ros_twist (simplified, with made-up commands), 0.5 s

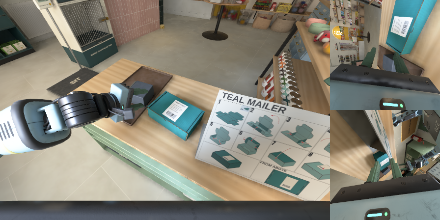R 454 -440 344, -13 63 -76, -74 45 50, 30. L 523 86 211, 68 -55 -49, -37 31 -87, 50. Base. Head 0 50. Camera 197 0 539, 64 0 -77, 0 -100 0

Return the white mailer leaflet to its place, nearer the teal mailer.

right_twist: {linear: {x: 0.002, y: -0.024, z: 0.022}, angular: {x: 0.00, y: 0.00, z: -0.14}}
right_gripper: {position: 0.030}
left_twist: {linear: {x: 0.000, y: 0.000, z: 0.000}, angular: {x: 0.00, y: 0.00, z: 0.00}}
left_gripper: {position: 0.050}
cmd_vel: {linear: {x: 0.000, y: 0.000}, angular: {z: 0.000}}
head: {pan: 0.00, tilt: 0.00}
